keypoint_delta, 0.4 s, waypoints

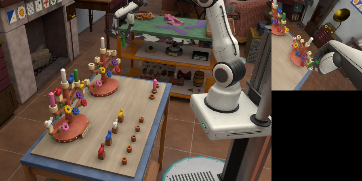R -56 544 1523, 1 100 0, -100 1 -4, 10, tips 22 51 176, 33 82 178, 9 82 178, -14 60 80, -31 59 72. Base. Camera 879, 1 52 85, 100 -3 0

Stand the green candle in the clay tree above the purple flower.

R443515509487501500506500502t501516495i498492497m499493497r500500500l501500500 B500500500
